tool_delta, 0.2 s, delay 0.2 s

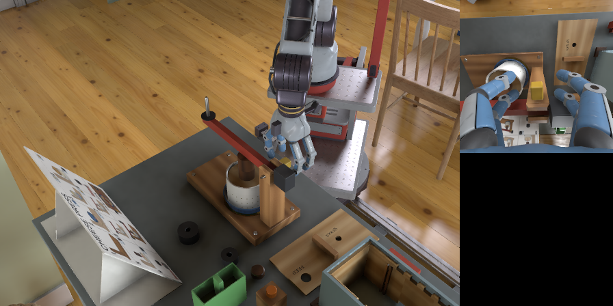R 95 873 907, -2 100 -1, 60 0 -80, 66, tips 18 -41 147, 18 41 147, -18 40 147, -18 -39 147. Base. Camera 1087, -4 68 73, 100 5 0

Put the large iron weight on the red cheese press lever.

R498499478500500500497t500501500i500499500m500501500r500500500 B500500500
